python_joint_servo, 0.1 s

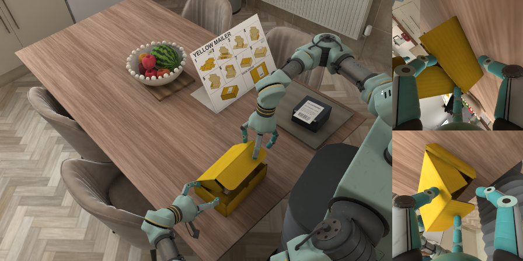R joints 87 36 -88 122 -120 93 63, 410 -78 183, 2 23 -97, -100 9 0, 79, tips 0 -48 147, 41 24 147, -41 24 147. L joints 44 43 -56 79 -84 79 73, 484 141 63, -8 -86 -51, 5 51 -86, 88, tips 0 52 146, 45 -26 146, -45 -26 146. Torso joints 360. Base. Camera 59 574 1127, 46 -47 -75, -78 -61 -9
right.servo_j([1.511, 0.629, -1.535, 2.121, -2.100, 1.625, 1.098])
right.gripper.move(0.079)
right.move_thumb(0.000, -0.048, 0.147)
right.move_index(0.041, 0.024, 0.147)
right.move_middle(-0.041, 0.024, 0.147)
left.servo_j([0.769, 0.756, -0.981, 1.381, -1.461, 1.387, 1.269])
left.gripper.move(0.088)
left.move_thumb(0.000, 0.052, 0.146)
left.move_index(0.045, -0.026, 0.146)
left.move_middle(-0.045, -0.026, 0.146)
torso.move(0.360)
base.move(0.000, 0.000, 0.000)

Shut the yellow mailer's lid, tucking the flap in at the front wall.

right.servo_j([1.594, 0.440, -1.629, 2.058, -2.145, 1.770, 1.163])
right.gripper.move(0.080)
right.move_middle(-0.042, 0.024, 0.147)
left.servo_j([0.763, 0.749, -1.000, 1.370, -1.492, 1.371, 1.273])
left.gripper.move(0.073)
left.move_index(0.039, -0.001, 0.144)
left.move_middle(-0.043, -0.006, 0.146)
